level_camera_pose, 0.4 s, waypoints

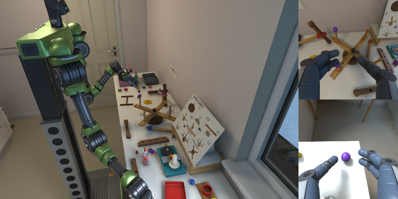R -6 941 369, -3 73 -68, -96 -21 -19, 45, tips 0 -32 145, 12 31 147, -12 31 146. L -113 674 1358, 76 65 0, 1 0 -100, 39, tips 0 29 145, 12 -28 147, -12 -28 146. Base. Camera 996, -1 51 86, 100 2 0
R499735342497573432404479481045t500500500i500500500m500500500 L472669589576565500501500400039t500500500i500500500m500500500 B500500500

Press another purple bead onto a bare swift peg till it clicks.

R499743339497573432404479481046t500501500i500500499 L472669589576565500501500400040
